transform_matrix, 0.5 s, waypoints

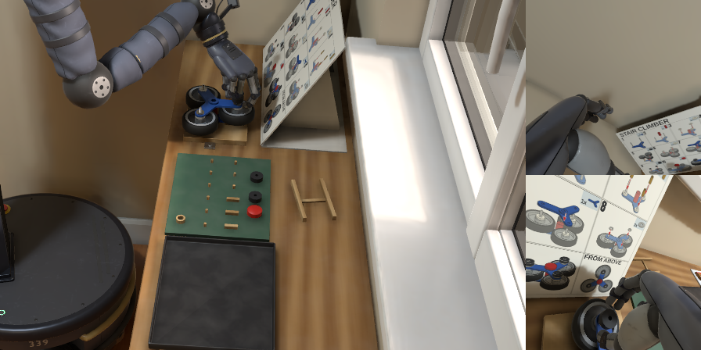R 492 -173 839, 2 0 -100, 65 -76 1, 36, tips 15 21 125, 24 71 125, 7 72 125, -10 41 62, -22 40 56. L 610 -23 1313, 0 0 -100, -100 0 0, 96, tips 15 12 123, 21 -106 124, 4 -106 125, -13 -107 122, -28 -104 102. Camera 111 -1605 1815, 24 74 -63, 97 -24 8
right matrix: 0.757 0.653 0.022 0.492 0.653 -0.757 -0.001 -0.173 0.016 0.015 -1.000 0.839; gripper: 0.036; thumb: 0.015 0.021 0.125; index: 0.024 0.071 0.125; middle: 0.007 0.072 0.125; ring: -0.010 0.041 0.062; little: -0.022 0.040 0.056
left matrix: 0.001 -1.000 -0.001 0.610 -1.000 -0.001 0.001 -0.023 -0.001 0.001 -1.000 1.313; gripper: 0.096; thumb: 0.015 0.012 0.123; index: 0.021 -0.106 0.124; middle: 0.004 -0.106 0.125; ring: -0.013 -0.107 0.122; little: -0.028 -0.104 0.102

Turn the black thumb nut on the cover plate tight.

right matrix: 0.017 1.000 0.007 0.491 1.000 -0.017 -0.002 -0.173 -0.002 0.007 -1.000 0.840; middle: 0.006 0.072 0.125; ring: -0.010 0.041 0.065; little: -0.021 0.040 0.059
